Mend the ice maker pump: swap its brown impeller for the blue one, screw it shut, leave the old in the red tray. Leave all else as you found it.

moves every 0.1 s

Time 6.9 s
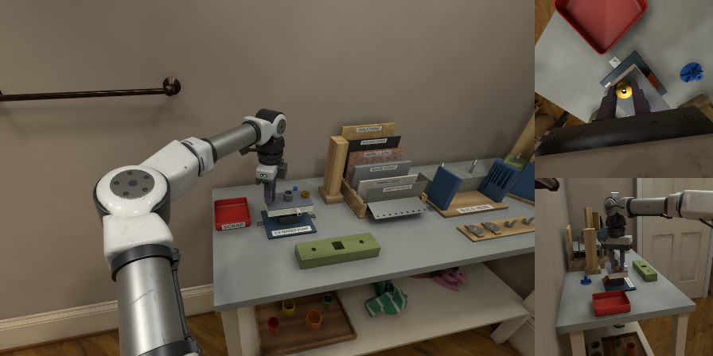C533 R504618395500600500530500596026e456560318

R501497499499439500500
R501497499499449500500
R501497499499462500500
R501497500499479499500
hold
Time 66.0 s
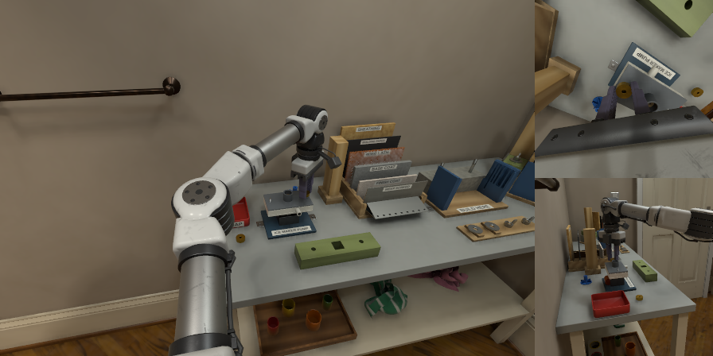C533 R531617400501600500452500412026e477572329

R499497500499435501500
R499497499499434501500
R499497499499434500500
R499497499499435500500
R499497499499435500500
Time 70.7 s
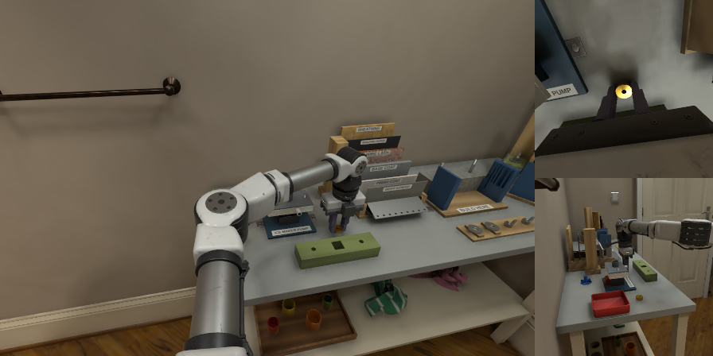C533 R555640386500600500598500520029e484580331

hold
hold
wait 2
R500487500502501500500
R498472500506503499505
R491457500512505499500
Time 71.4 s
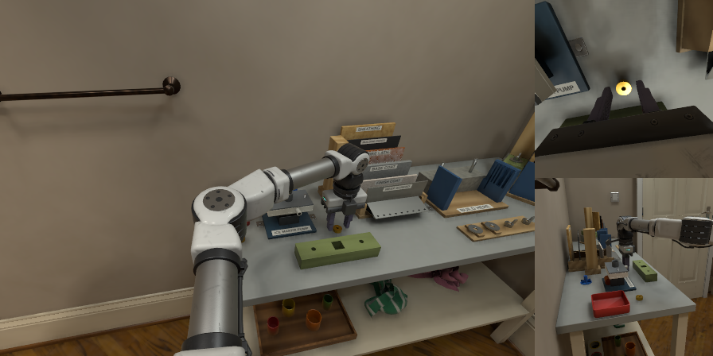C533 R555635386500600504598499519043e482577331

R482452498517507499500
R470457495520508500500
R459466493521508501500
R451474499520508501500
R449476507520508501500
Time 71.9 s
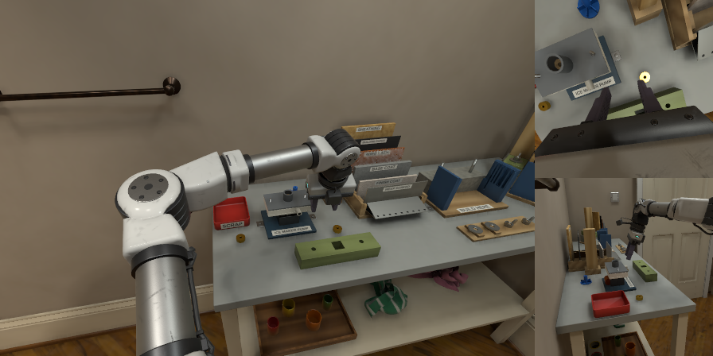C533 R539616384503593536600495504048e458564321

R450478518520508502500
R454479524520507503500
R462483524516506503500
R472487520512504502500
R485493512507502501500
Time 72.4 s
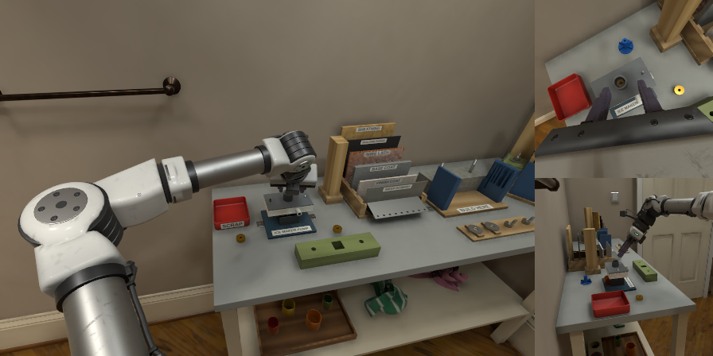C533 R519607394505579561600500492048e440562309

hold
hold
hold
R502510504500500500495
R503520508
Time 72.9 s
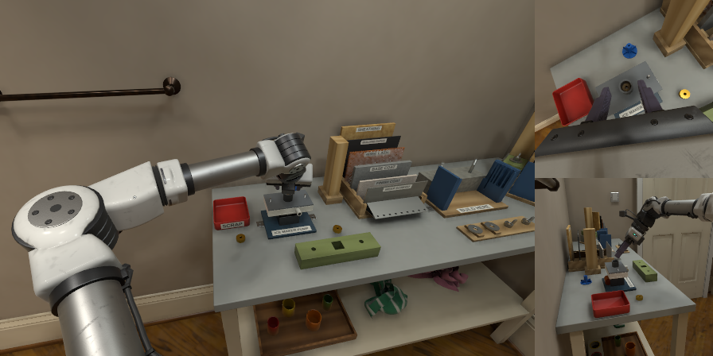C533 R518608396505578563600500491048e439562308

R503524510
R502520508
R501515506
R500511504
R500506503
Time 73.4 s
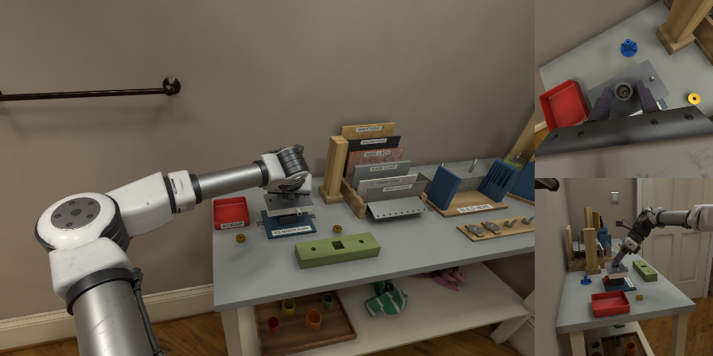C533 R518617399505578563600500491043e441567311

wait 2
R500499500500500500460
R500500500500500500460
R500500500500500500460
hold
R500500499500500500469
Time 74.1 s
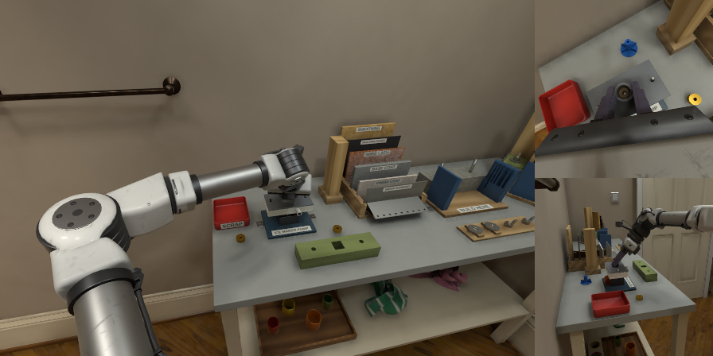C533 R518617399505578563600500491029e441568311

hold
hold
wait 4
R500495500
R500491500
R500485500
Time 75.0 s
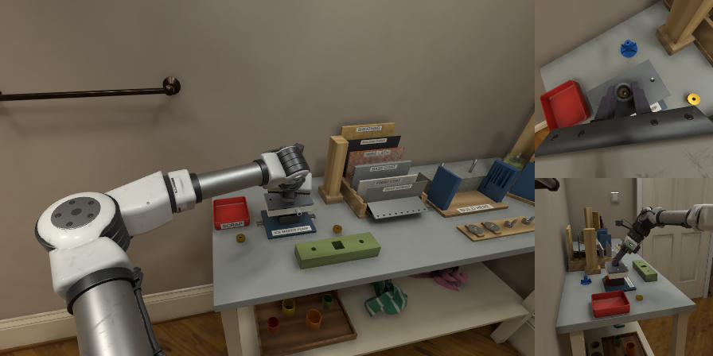C533 R518615399505578563600500491028e441567311

R499483498
R495480486
R489481471
R483492457
R479505451
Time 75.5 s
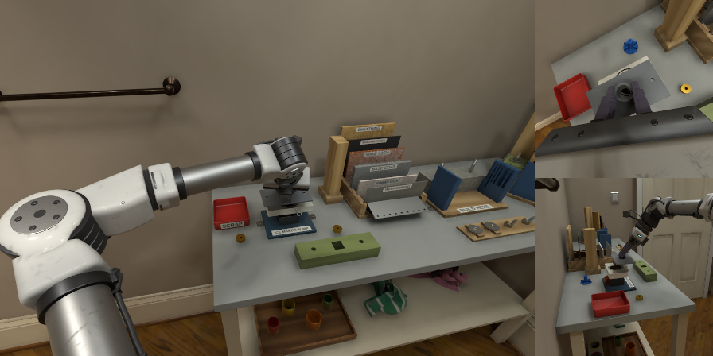C533 R515607390506577563600500491028e435562304

R475514450
R470517452
R466518455
R465521459
R469531466
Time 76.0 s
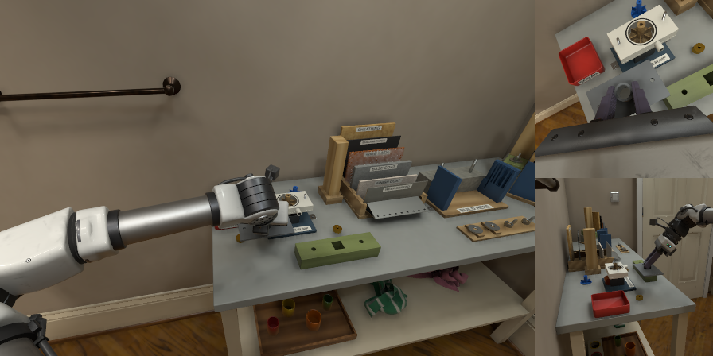C533 R500615366506577563600500491028e418565284

R476541474
R486541485
R494533494
R498519499
hold
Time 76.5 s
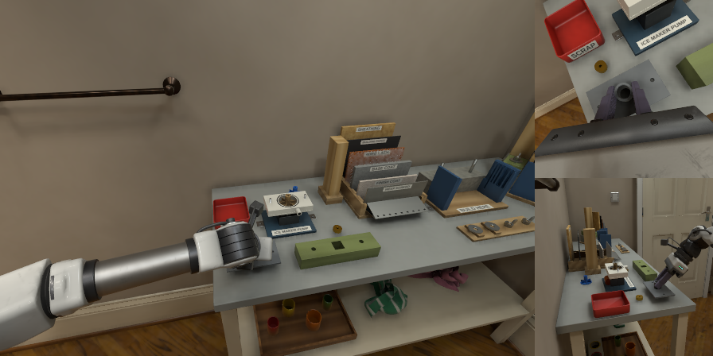C533 R493632359506578563600499491028e413576276

R500501499
hold
R500500500
R500503501
R499510501
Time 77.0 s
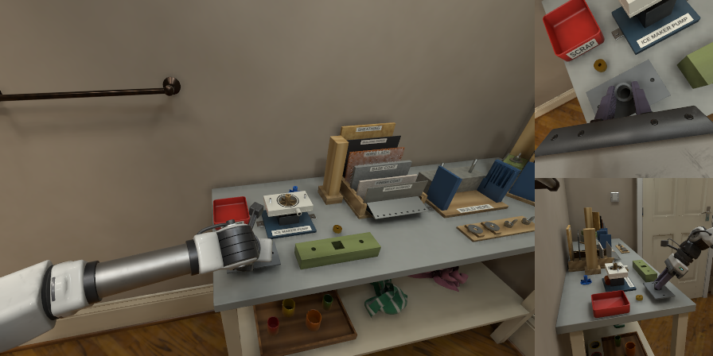C533 R493633359506578563600500491028e413576277

R499515500
R499514500
R500509500500500500517
hold
hold
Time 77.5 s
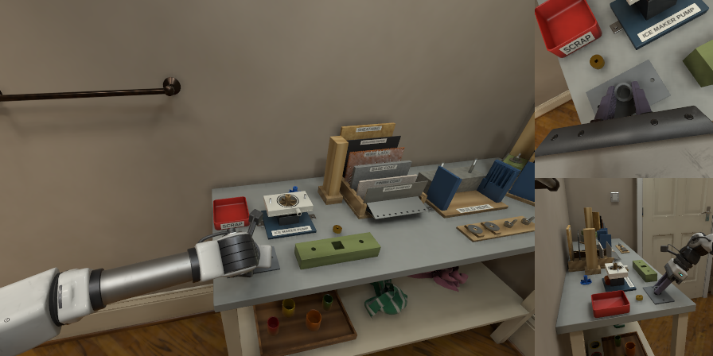C533 R493637359506578563600500491028e412580277

hold
hold
hold
hold
hold
R500488499
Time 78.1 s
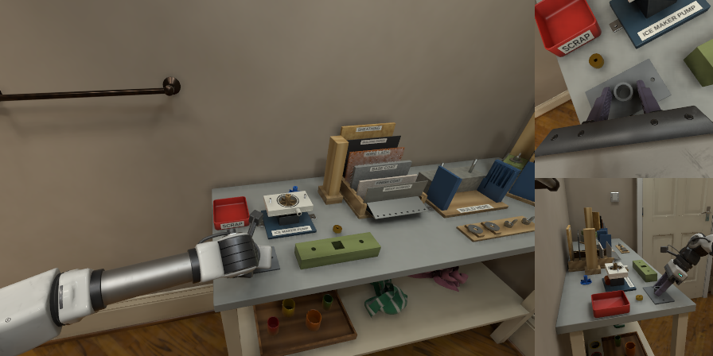C533 R493638359506578563600500491045e412580277

R502476501500500500491
R509468512501500500500e507479510
R517468524503500500500
R524470535503500500500
R528473540504500500500
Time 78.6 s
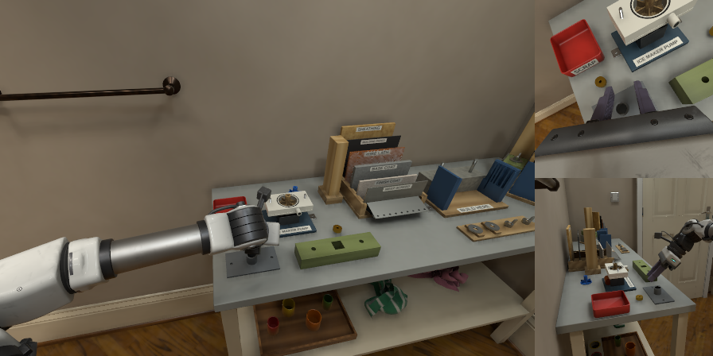C533 R498624367506576565600500491036e417572284

R530474542504500500500
R530475542504500500500
R529475542504500499500
R528476540504500499500
R523480533
